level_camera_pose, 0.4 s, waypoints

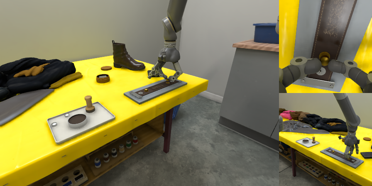R 155 297 782, 0 100 0, -76 0 65, 10, tips 0 -19 158, 30 105 172, 0 15 160, -30 101 174. Base. Camera 338, -1 44 90, 100 2 0
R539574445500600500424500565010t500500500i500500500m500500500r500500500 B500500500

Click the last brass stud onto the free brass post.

R539577446500600500424500565000t500504498m500495497
